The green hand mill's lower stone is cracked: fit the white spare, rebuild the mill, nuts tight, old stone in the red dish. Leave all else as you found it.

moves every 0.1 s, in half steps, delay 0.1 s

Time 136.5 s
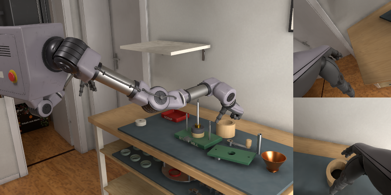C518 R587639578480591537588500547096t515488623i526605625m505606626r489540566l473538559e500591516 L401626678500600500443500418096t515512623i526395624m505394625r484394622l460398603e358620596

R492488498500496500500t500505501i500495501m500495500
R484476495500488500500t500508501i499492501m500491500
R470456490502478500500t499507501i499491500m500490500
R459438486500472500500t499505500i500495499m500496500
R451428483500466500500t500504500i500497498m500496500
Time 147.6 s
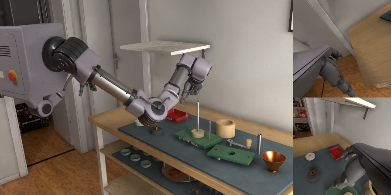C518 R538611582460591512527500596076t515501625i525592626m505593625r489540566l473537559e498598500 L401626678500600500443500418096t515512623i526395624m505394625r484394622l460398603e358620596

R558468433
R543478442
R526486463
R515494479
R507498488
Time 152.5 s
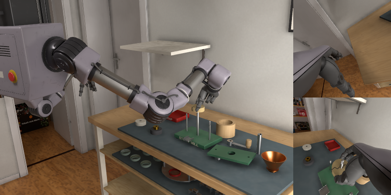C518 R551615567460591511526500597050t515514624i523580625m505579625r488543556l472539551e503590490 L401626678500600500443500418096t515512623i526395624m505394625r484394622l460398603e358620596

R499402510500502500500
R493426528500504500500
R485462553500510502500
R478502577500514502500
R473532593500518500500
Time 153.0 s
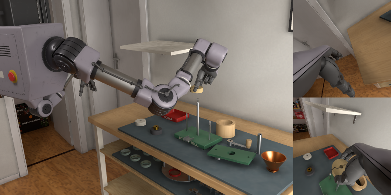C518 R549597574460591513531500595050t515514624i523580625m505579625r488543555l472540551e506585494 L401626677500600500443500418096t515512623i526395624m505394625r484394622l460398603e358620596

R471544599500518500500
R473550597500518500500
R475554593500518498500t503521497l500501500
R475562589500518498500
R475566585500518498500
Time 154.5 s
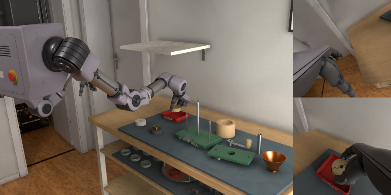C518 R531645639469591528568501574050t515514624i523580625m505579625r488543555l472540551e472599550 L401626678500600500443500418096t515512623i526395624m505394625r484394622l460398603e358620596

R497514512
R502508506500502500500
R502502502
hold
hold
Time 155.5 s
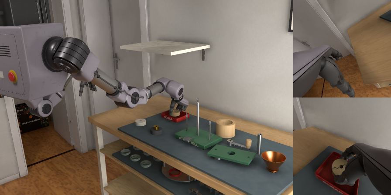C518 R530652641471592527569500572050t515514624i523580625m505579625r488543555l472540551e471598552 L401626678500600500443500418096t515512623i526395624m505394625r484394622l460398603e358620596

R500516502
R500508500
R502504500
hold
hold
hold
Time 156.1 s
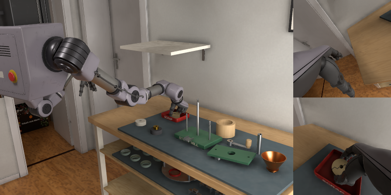C518 R530655641473593526569500572050t515514624i523580625m505579625r488543555l472540551e471597554 L401626678500600500443500418096t515512623i526395624m505394625r484394622l460398603e358620596

R500500500
hold
hold
hold
R500500500
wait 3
Rt500514498i500494499m500493498
Rt500504500i500498500m500498500
Rt500499500i500501500m500501500
hold
Rt500499500i500501500m500501500
Ri500501500m500501500
Rt500497500i500504500m500504500
Rt500493500i501507500m500509500r500499503l500499503
Rt500494500i501505500m500510500r500497506l500499504
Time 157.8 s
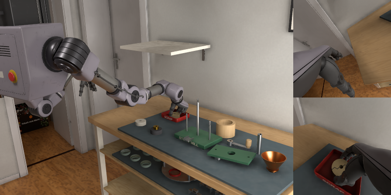C518 R530655641473593526569500572056t515511624i524582625m505581625r488543555l472540551e471596554 L401626678500600500443500418096t515512623i526395624m505394625r484394622l460398603e358620596

Rm500510500r500497507l500499504
Rm500510499r500498506l500499504
Rt500493499m500510499r500500505l500499504
Rt500492499m500510499l500499504
Rt500490499m500510500l500499502
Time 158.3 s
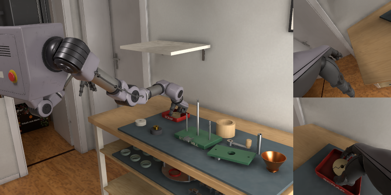C518 R530655641473593526569500572059t515512624i524587625m505585625r489540565l473538558e471596554 L401626678500600500443500418096t515512623i526395624m505394625r484394622l460398603e358620596

Rt500489499m500511500l500499501
Rt500487499
Rt500486500m500512500
Rt499485500
R500498500t499484499m500513500
R500488500t500483498
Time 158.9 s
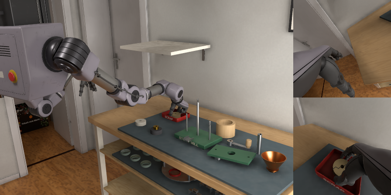C518 R530655641473593526569500572060t515511625i524587625m505585625r489540566l473537559e471596554 L401626678500600500443500418096t515512623i526395624m505394625r484394622l460398603e358620596

R500470500t500483498m500514500
R498442498t500483498
R494424498t500496500i500498500m500502500
R486424495t501515502i500495500m500490500r500500498l500500499
R478436493500496500500t501526501i499491500m500484499r500500497l500500497
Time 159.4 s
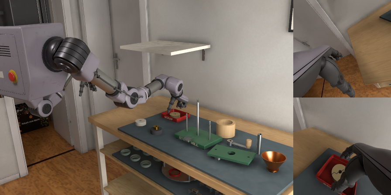C518 R530642641473593526569500572080t515496623i524586625m505597625r489540566l473537559e469599552 L401626677500600500443500418096t515512623i526395624m505394625r484394622l460398603e358620596

R473466489500484502500t500503500i500502500m500499500r500500501l500500501
R469490488500472502500t500497499m500502500
R463504486500464502500t500493500m500501501l500500502
R453512483502462502500m500497500
R447516481502462502500
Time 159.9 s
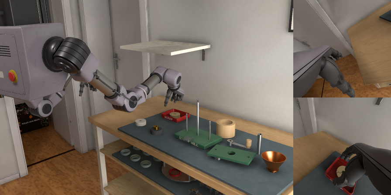C518 R521636638468593520553500585067t515506624i524587625m505589625r489540566l473537560e468603549 L401626678500600500443500418096t515512623i526395624m505394625r484394622l460398603e358620596

R445518481500462504500
R445518481500464504500
R445516481500464502500
R443518479500462502500
R443516481500462504500
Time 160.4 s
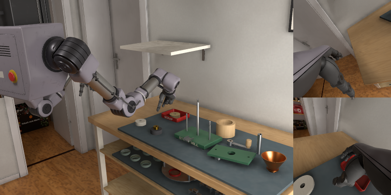C518 R506641632462592508523501597066t515507625i524587625m505587625r489540566l473537560e466607546 L401626678500600500443500418096t515512623i526395624m505394625r484394622l460398603e358620596

R443516481500462504500
R445518481500464502500
R445518481500464502500
R445516481500464502500
R449514481500466502500
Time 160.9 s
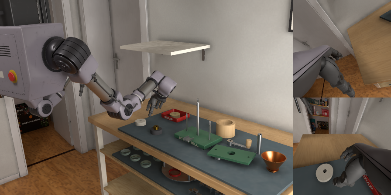C518 R492645626459591495489501599066t515507625i524587625m505587625r489540566l473537560e462609545 L401626677500600500443500418096t515512623i526395624m505394625r484394622l460398603e358620596

R453514483500470502500
R469510488500480502500
R480506495500488502500
R492502498500494502500
R496502500
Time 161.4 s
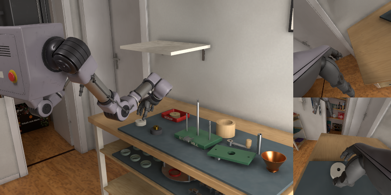C518 R483648623460591487470500595066t515507625i524587625m505587625r489540566l473537560e460609546 L401626678500600500443500418096t515512623i526395624m505394625r484394622l460398603e358620596

R498500500500498500500
hold
hold
hold
R498510502t500498500i500502500m500502500
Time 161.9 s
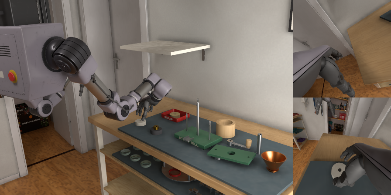C518 R483648623460591487469500595066t515507625i524587625m505587625r489540566l473537560e460609546 L401626678500600500443500418096t515512623i526395624m505394625r484394622l460398603e358620596

R496522504t500495500i500505500m500505500
R496532504
R498534502
R500526502
R500516500
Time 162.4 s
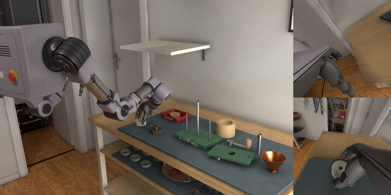C518 R482655623460591487469500595075t515502625i525592625m505592625r489540566l473537560e459609547 L401626678500600500443500418096t515512623i526395624m505394625r484394622l460398603e358620596

R500508500
hold
R500502500
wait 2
Ri500498500m500498500
Rt500504500i499494500m500495500
Rt500508500i499491500m500491500
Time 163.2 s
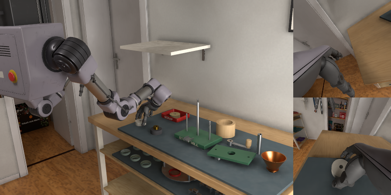C518 R482656624460591487469500595073t515502625i524590625m505590625r489540566l473537560e459609547 L401626678500600500443500418096t515512623i526395624m505394625r484394622l460398603e358620596

Rt500510500i499489500m500489500
Rt500510500i499495500m500490500
Rt500503500i500495500m500495500
Rt500498500i500497500m500501500
Rt500505500i500496500m500497500r500500499l500500499
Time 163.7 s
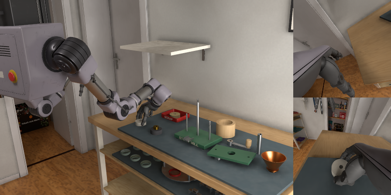C518 R482656624460591487469500595055t515510625i523579625m505581625r489540566l473537560e459609547 L401626678500600500443500418096t515512623i526395624m505394625r484394622l460398603e358620596

Rt501514499i500494500m500493499r500500497l500500497
Rt501521497i499491499m500490498
Rt501519497r500500497
Rt501521496i499488498m500488497r500500497l500500498
R502498500t501520497l500500498
R502486500r500500497l500500498
R504466498t502521497m500489498r500500497l500500498
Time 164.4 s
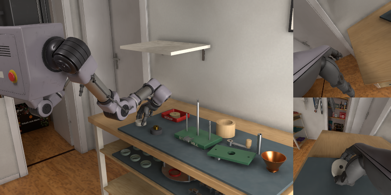C518 R482656623460591487469500595050t515513624i523578625m505579625r489540561l473537555e459609547 L401626678500600500443500418096t515512623i526395624m505394625r484394622l460398603e358620596

R512438493500502500500
R525420481500504500500t502520497r500501497l500501498
R546416462500510500500
R563424447500516500500t502519498i499490499m500490498l500501498
R571430440500520502500t502518498r500501499
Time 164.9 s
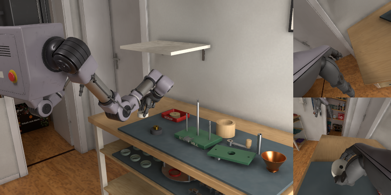C518 R489639618460591489474500597050t515513624i523577625m505579625r488541557l473538553e465610541 L401626678500600500443500418096t515512623i526395624m505394625r484394622l460398603e358620596

R571432438498518502500i499491499m500491498l500501499
R573432438500518502500t502518498r500502499
R571434442500516500500t502517498m500492498l500501499
R573434438500518500500i499492499l500501499
R571434440500518500500
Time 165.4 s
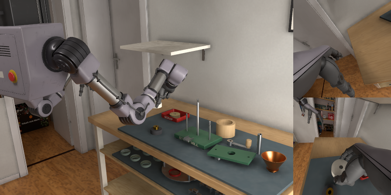C518 R507621603458591496490500599051t515512625i523577625m505578625r488543556l472540551e483607524 L401626677500600500443500418096t515512623i526395624m505394625r484394622l460398603e358620596

R573438438500518502500
R575442438500518502500
R580446432500520500500
R580450432500520500500
R582456428500518500500
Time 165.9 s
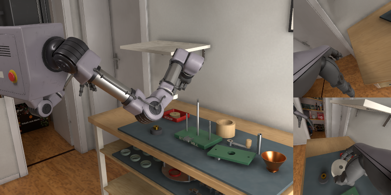C518 R527606587458591503507500600051t515512625i523577626m505578625r488543556l472540550e499596505 L401626678500600500443500418096t515512623i526395624m505394625r484394622l460398603e358620596

R584460430500518500500
R582466430500520500500
R576474434500520500500
R559498447498516500500
R538522468500508500500
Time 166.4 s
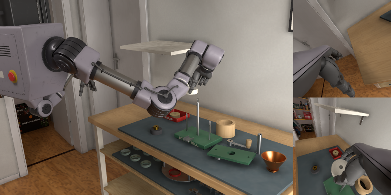C518 R547597569459591510524500597051t515512625i523577626m505578625r488543556l472540550e506584490 L401626677500600500443500418096t515512623i526395624m505394625r484394622l460398603e358620596

R517530487500504500500
R506524496
R500514500
hold
R500502500
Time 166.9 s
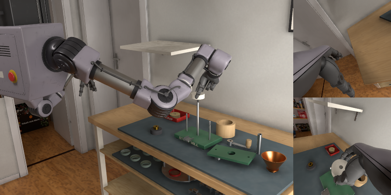C518 R551603567459591511526500596051t515512625i523577626m505578625r488543556l472540550e506584489 L401626678500600500443500418096t515512623i526395624m505394625r484394622l460398603e358620596

hold
hold
hold
R502498502
R502500504
R502502504500500498500
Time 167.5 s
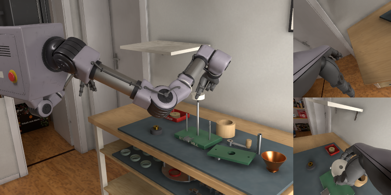C518 R551603567459591511526500596051t515512625i523577626m505578625r488543556l472540550e506585489 L401626678500600500443500418096t515512623i526395624m505394625r484394622l460398603e358620596

R502506502
R500508500
R500510500
R500510500
R502510500
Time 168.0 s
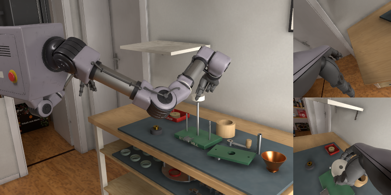C518 R551605567460591511526500596051t515512625i523577626m505578625r488543556l472540550e505586490 L401626678500600500443500418096t515512623i526395624m505394625r484394622l460398603e358620596

R500510500
R500510500
R500510500
R500510500
R500508502
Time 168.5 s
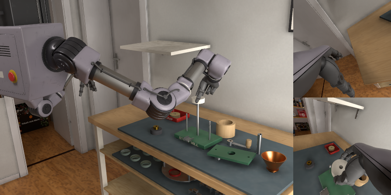C518 R551608567460591511526500596051t515512625i523577626m505578625r488543556l472540550e505587489 L401626678500600500443500418096t515512623i526395624m505394625r484394622l460398603e358620596

R500508500
R502506500
hold
R500500500
hold
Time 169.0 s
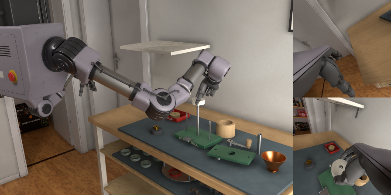C518 R551610568460591511526500596051t515512625i523577626m505578625r488543556l472540550e504587490 L401626678500600500443500418096t515512623i526395624m505394625r484394622l460398603e358620596

hold
R500506500
R500520500
R500542500
R500566500
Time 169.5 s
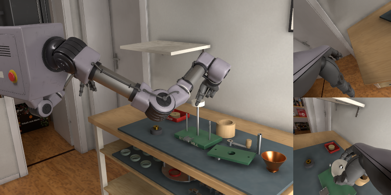C518 R551614567460591511526500596051t515512625i523577626m505578625r488543556l472540550e503589490 L401626678500600500443500418096t515512623i526395624m505394625r484394622l460398603e358620596

R500584500
R500590500
R502592500
R500590500
R500586500
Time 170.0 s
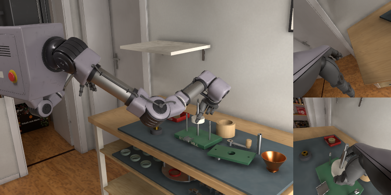C518 R551637567460591511526500596051t516512625i523577626m505578625r488543556l472540550e498596494 L401626678500600500443500418096t515512623i526395624m505394625r484394622l460398603e358620596

R500572500
R502552500500500500500
R502532500
R502516500
R500506500
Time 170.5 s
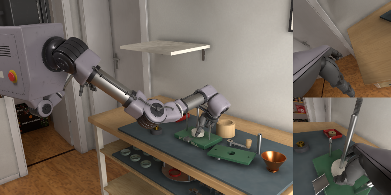C518 R551649567459591511526500597051t516512625i523577626m505578625r488543556l472540550e497599498 L401626678500600500443500418096t515512623i526395624m505394625r484394622l460398603e358620596

R500502500
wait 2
Rt500509499i500496499m500496499
R500500500t500501500i500499500m500500501
Rt500499500i500501500m500501500
hold
Rt500499500i500501500m500501500
Ri500502500m500502500
R500498500t500496500i501505500m500506500
R500496500t500493500i501509500m500511500r500498504l500499504
R500486500t500491500i501511500m500512500r500499505l501498506
